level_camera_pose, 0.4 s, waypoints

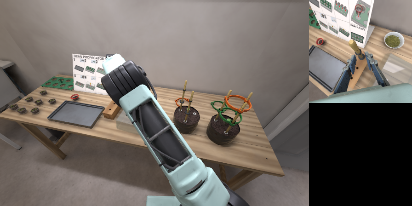R -263 509 710, -25 84 48, 88 0 47, 34. Base. Camera 690, 0 69 73, 100 0 0
R434627427475584548588500547034 B500500500

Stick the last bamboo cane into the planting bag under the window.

R433629430474584548588500547034
